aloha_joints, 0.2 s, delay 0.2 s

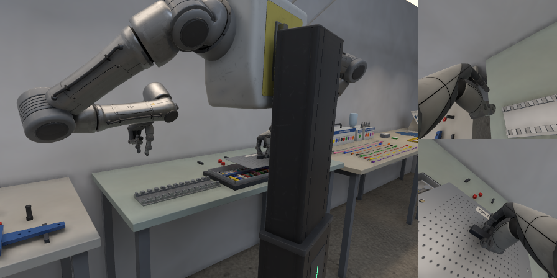R joints -49 78 -18 121 -24 -32 102, 266 -514 941, 1 -2 -100, 97 -25 1, 13, tips 16 36 134, 25 65 135, 7 65 135, -11 47 60. L joints 41 43 -80 138 9 -100 96, 453 95 1037, 0 0 -100, -100 -2 0, 20, tips 15 -26 134, 17 -76 136, 7 -47 80, -11 -43 71. Torso joints 920. Base. Camera -341 658 1261, 63 -75 -18, -77 -64 2
[0.720, 0.746, -1.403, 2.409, 0.159, -1.744, 1.676, 0.19, 0.015, -0.026, 0.134, 0.017, -0.076, 0.136, 0.007, -0.047, 0.080, -0.011, -0.043, 0.071, -0.859, 1.362, -0.322, 2.117, -0.419, -0.562, 1.786, 0.13, 0.016, 0.036, 0.134, 0.025, 0.065, 0.135, 0.007, 0.065, 0.135, -0.011, 0.047, 0.060, 0.920, 0.000, 0.000, 0.000]

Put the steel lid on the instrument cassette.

[0.719, 0.746, -1.403, 2.411, 0.159, -1.745, 1.676, 0.19, 0.014, -0.025, 0.134, 0.017, -0.076, 0.135, 0.007, -0.047, 0.080, -0.011, -0.043, 0.070, -0.604, 1.277, -0.585, 2.290, -0.345, -0.877, 1.636, 0.00, 0.016, 0.053, 0.128, 0.025, 0.057, 0.133, 0.006, 0.057, 0.132, -0.011, 0.047, 0.060, 0.920, 0.000, 0.000, 0.000]
